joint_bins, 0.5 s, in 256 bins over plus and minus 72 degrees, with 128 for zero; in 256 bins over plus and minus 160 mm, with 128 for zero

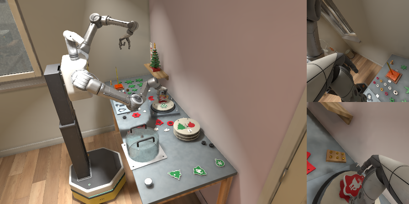R joints 52 18 -57 77 26 -65 48, 742 14 904, 1 0 -100, 95 31 1, 45, tips 12 8 134, 17 91 136, 7 47 72, -11 45 63. L joints 133 70 -123 97 139 -115 -162, 508 394 1315, 0 0 -100, 94 -33 0, 43, tips 12 -10 134, 17 -91 136, 7 -47 80, -11 -43 71. Torso joints 812. Base. Camera 147 -1490 1845, 27 81 -52, 94 -34 -3

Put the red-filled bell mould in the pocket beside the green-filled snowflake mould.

128 128 128 128 128 128 128 74 128 128 128 128 128 128 128 128 128 128 128 128 128 128 128 128 128 128 128 104 128 128 128 128 128 128 128 128 128 128 128 128 128 128 128 128
